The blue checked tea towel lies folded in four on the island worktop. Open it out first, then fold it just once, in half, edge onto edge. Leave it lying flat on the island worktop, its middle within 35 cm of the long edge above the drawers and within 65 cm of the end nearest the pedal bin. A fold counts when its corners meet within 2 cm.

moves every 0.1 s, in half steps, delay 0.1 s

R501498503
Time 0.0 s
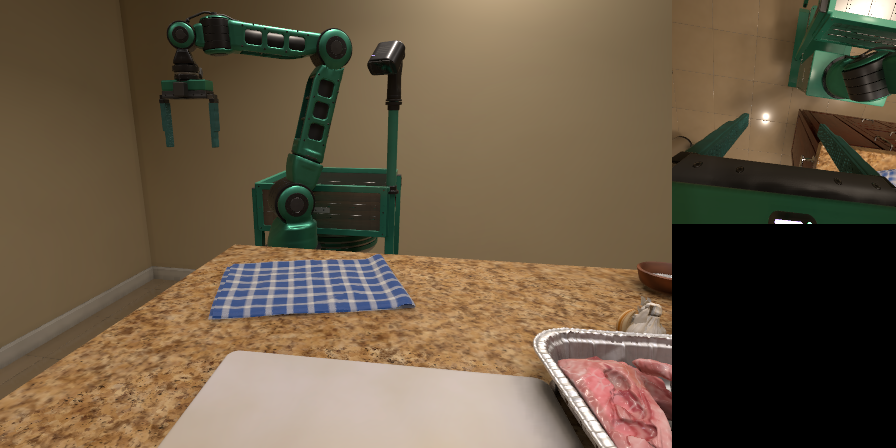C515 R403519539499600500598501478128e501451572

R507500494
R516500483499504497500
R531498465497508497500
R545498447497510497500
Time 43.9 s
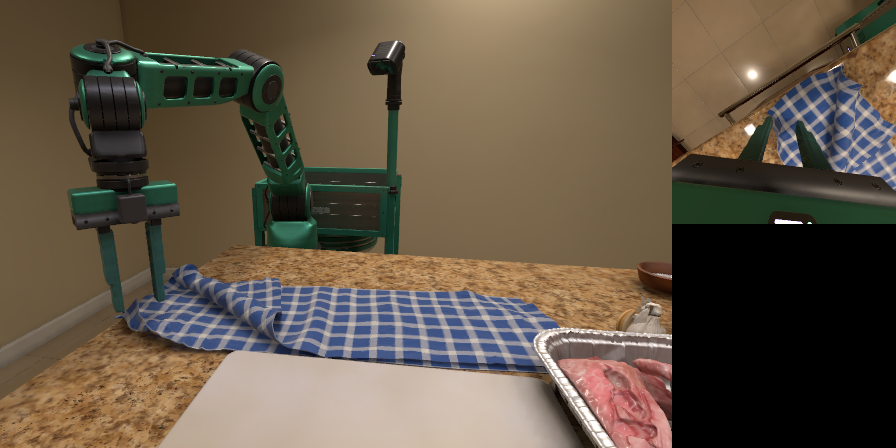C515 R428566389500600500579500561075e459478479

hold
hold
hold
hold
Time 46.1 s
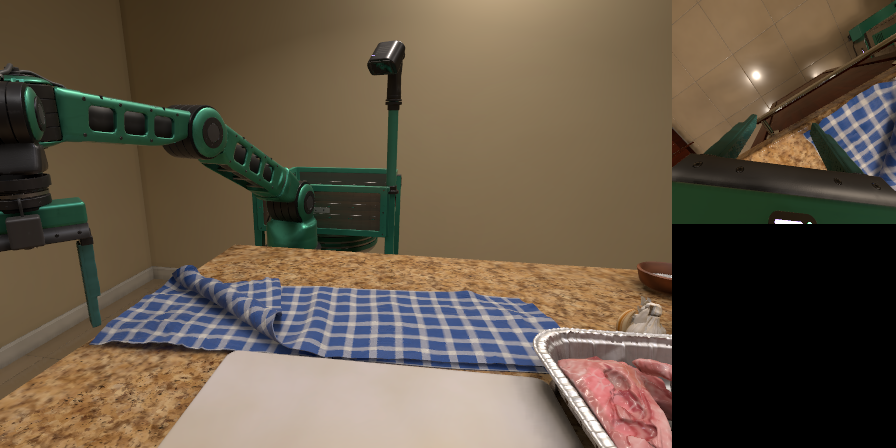C515 R404566371500600500581500559099e429502468

R569448554499526502500
R577458561499530502500
R577462561499528502500
R566470557500526500500
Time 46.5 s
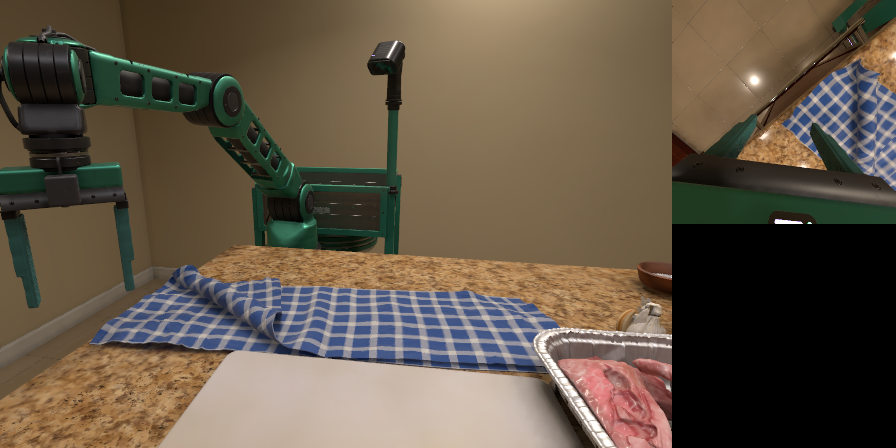C515 R418556382500600500591500542099e445480480

R550480542500520500500
R533484531500512500500
R517494516502506501500
hold
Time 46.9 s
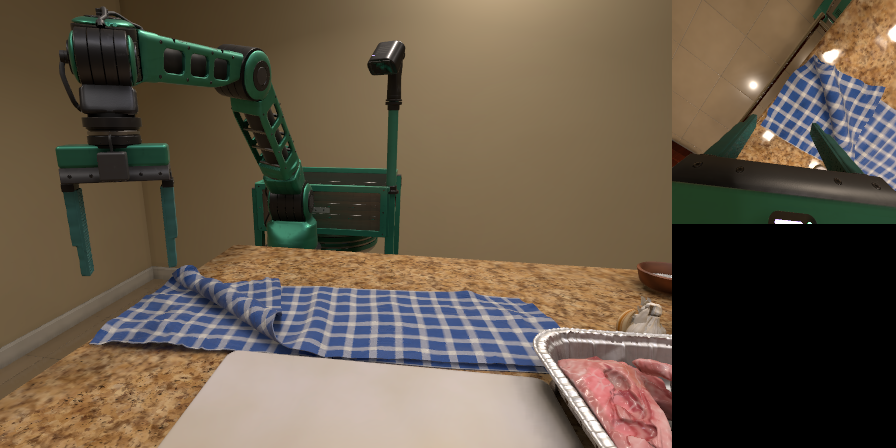C515 R427552389500600499595500530099e453473486

hold
hold
R513500512500502500460
R526502521500506500460
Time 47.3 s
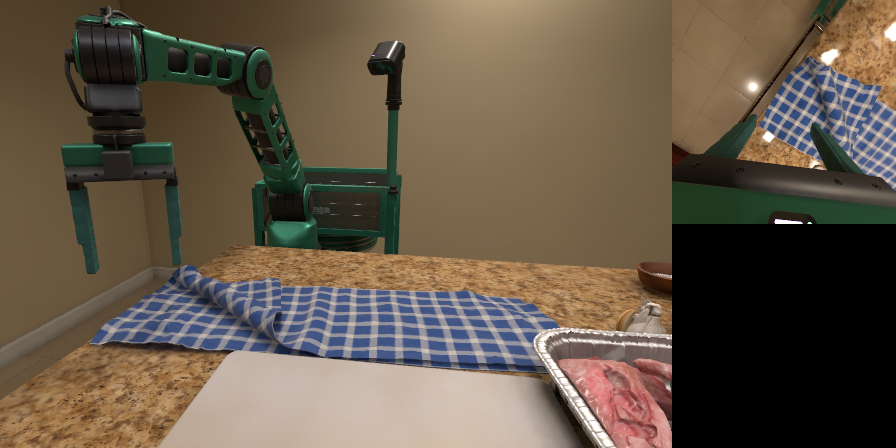C515 R428552389500600500596500529099e454473487

R545506533500510500460
R558510543500514500500
R572510553500518500474e564486513
R580512558499520502500
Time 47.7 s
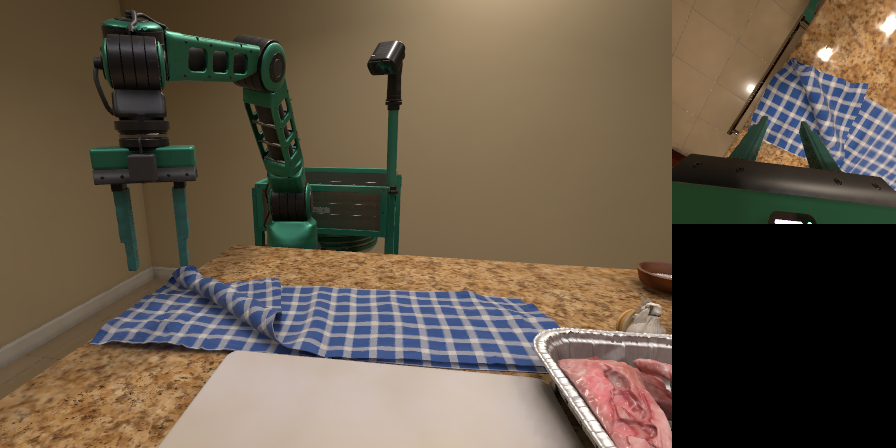C515 R438554396500600500598500521059e466466494

R582514559499520502500
R580512558500522500500
R580512558500522500500
R580512558502520501500
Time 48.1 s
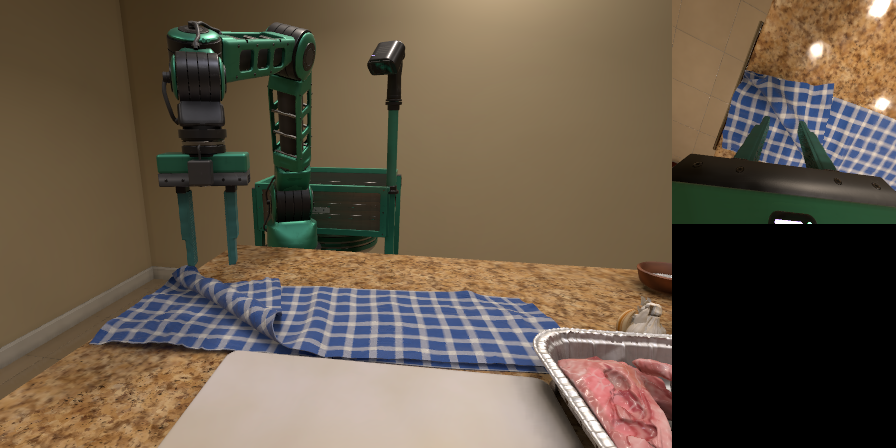C515 R455558408500600500600500505044e480459507

R582510559502520501500
R580512558500520500500
R573510555500518500500
R559508545500516500500
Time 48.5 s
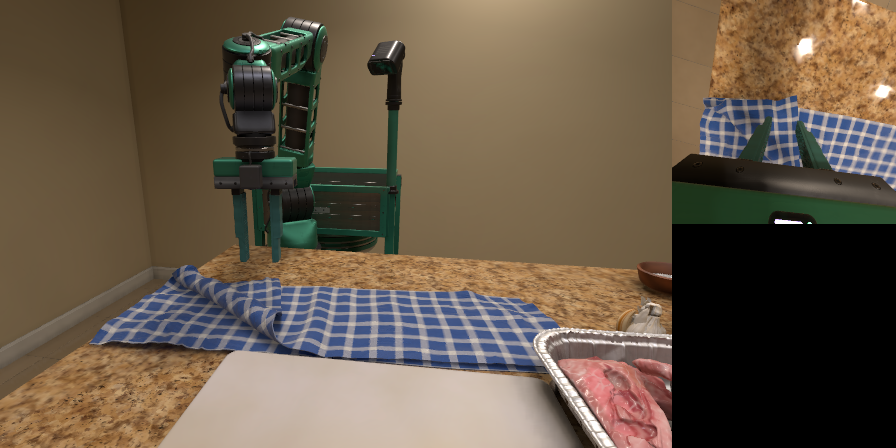C515 R472561420500600500599500490044e485454519

R547506534500512500500
R532502523500508500500
R516500513
hold
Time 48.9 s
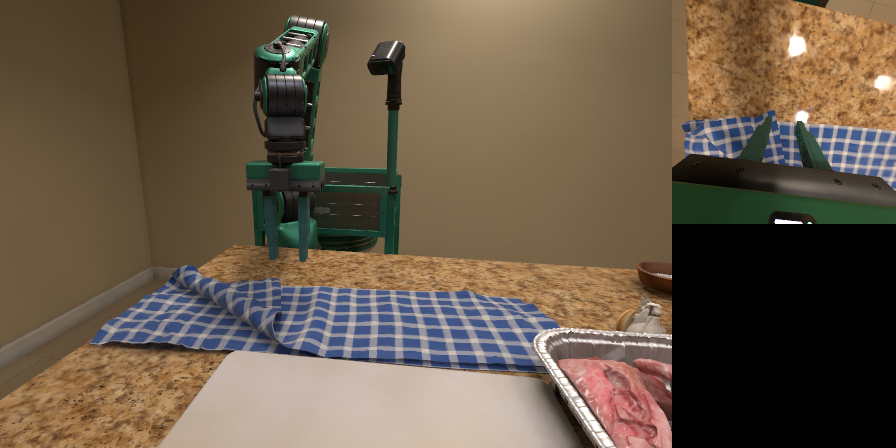C515 R481562426500600500598500482044e485452524

hold
hold
R488500502500492500500
R474504500499484502500
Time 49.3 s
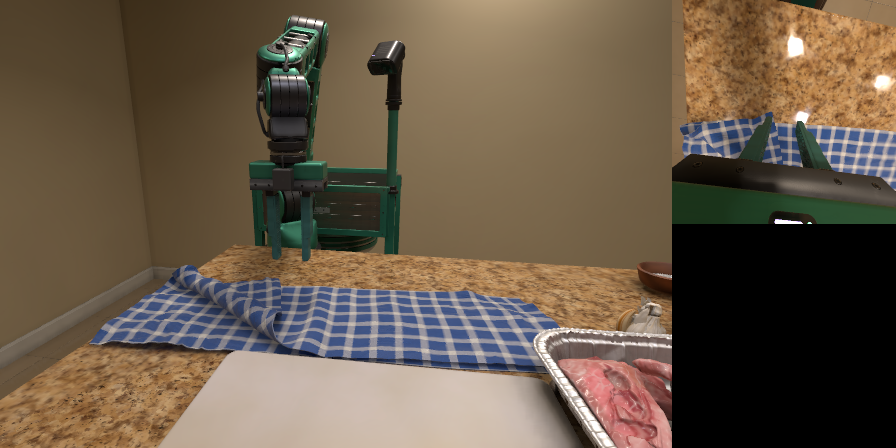C515 R480562426500600500599500484044e485452523

R454510497499472502500
R442514494500464500500
R440522493500464500500
R455526495498472499500e512528438
